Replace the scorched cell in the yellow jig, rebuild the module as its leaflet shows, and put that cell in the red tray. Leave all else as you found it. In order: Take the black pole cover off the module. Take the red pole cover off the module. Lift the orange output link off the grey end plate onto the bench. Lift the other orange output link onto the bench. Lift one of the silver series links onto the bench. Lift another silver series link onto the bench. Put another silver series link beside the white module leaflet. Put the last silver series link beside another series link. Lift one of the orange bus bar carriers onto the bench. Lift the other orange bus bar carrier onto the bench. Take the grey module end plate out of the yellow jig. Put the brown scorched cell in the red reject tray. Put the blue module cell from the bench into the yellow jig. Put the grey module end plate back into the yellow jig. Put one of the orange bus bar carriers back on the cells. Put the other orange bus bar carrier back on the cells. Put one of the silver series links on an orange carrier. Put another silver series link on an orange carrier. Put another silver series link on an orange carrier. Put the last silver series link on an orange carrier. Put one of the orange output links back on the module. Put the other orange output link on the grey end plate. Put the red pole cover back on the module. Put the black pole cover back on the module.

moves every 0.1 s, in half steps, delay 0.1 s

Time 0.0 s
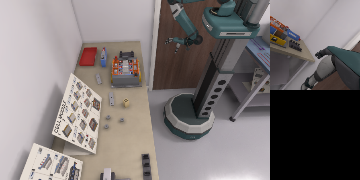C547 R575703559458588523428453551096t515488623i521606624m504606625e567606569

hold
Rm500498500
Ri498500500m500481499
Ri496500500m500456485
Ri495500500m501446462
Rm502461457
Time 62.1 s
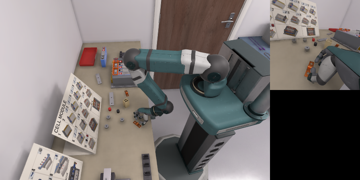C547 R503732392462586467434500575012t518528606i518566608m507544574e497615402

R507494507
R505496503500502500500
hold
hold
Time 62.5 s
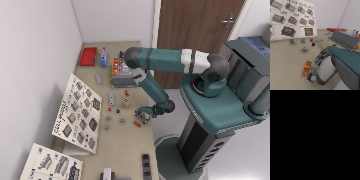C547 R505731393461586468436500577012t518528606i518566608m507544574e498614404

R500488516500506500500t500505500i500495499
R499474536500512500500
R500466565502520500500t500501500i500499499
R501464585502528500500t500502499i500497499m500500499
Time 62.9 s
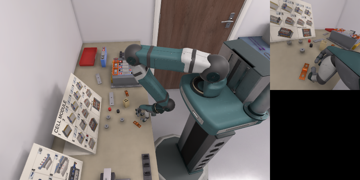C547 R505728397460587470440500580007t518531606i518563608m507544574e499611408

R500464597500530498500t500501500i500498500m499500500
R499462599500530498500t500501499i500497499m500500499
R501462601502528498500t500500501i500500501m500500501
R501462603502526498500t500502499i500498499m500500499
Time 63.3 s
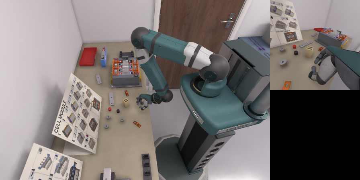C547 R504720416455587479457500590005t518533606i518561607m506544574e507598424

R501462603502524498500t500499501i500501501m500500501
R501464603502522498500t500500501i500500501
R501464603502520498500t500499501i500501501
R501462603502518498500
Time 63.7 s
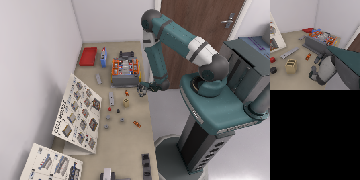C547 R503712441453588488476500597005t518533606i518561608m506544574e522580436

R501462603502518498500
R501464603500516498500
R501468605500516498500
R502476607502514498500
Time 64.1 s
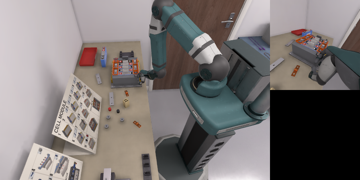C547 R503705459453588494487500599005t518533607i518561608m506544574e531572439

R502486607502512498500
R502496609502512498500
R502500609500512498500
R503500603500510498500
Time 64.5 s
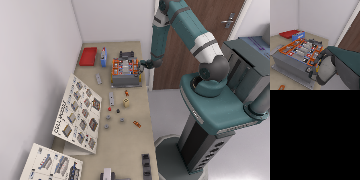C547 R502702482454589498496500600005t518533607i518561608m506544574e538570443

R503500589502508498500
R504504568502506498500
R504512542
R503518522
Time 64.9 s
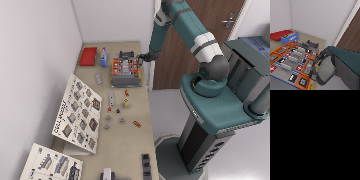C547 R502702501456590501502500600005t518533607i518561608m506544574e542573447

R503520508
R501514504
R502508500
hold
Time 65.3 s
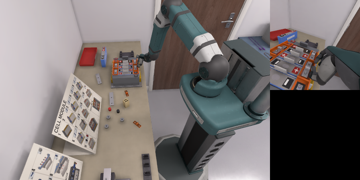C547 R502706504456590501503500600005t518533607i518561608m506544574e542577449

R500500500
hold
hold
hold
R488506502
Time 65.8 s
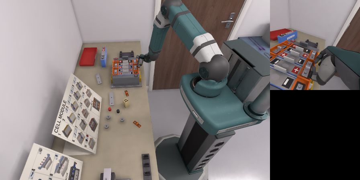C547 R502706504456590501503500600005t518533607i518561608m506544574e541577449

R478514501500496500500
R478520501
R486522500
R492516501
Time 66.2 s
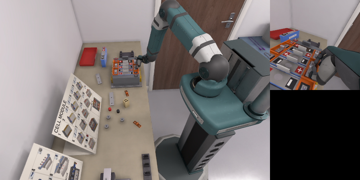C547 R498710504456590500501500600005t518533607i518561608m506544574e540580449

R498512500500500500500
R500506500
hold
hold
Ri500495500
